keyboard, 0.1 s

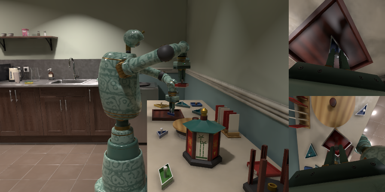R 252 179 1422, 0 100 -1, -89 0 -45, 15. L 219 457 1639, -1 100 0, 64 1 -77, 14. Base. Camera 509, 0 20 98, 100 1 0

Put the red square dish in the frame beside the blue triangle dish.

R> x15 L> x14
